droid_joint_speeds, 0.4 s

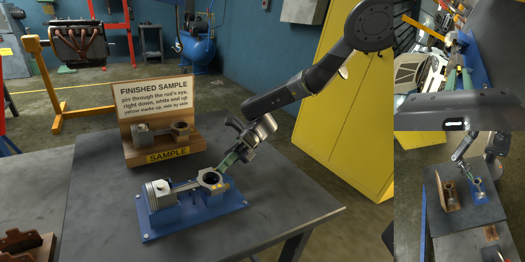R joints 37 60 70 77 80 107, 621 -177 55, 58 76 -28, 31 -52 -79, 14. Torso joints 418. Base. Camera 628 290 465, 11 -85 -52, -99 -13 1

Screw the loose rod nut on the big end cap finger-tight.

[0.01, 0.02, -0.01, 0.01, 0.04, 0.04, 0.74, 0.001, 0.000, 0.000, 0.000]
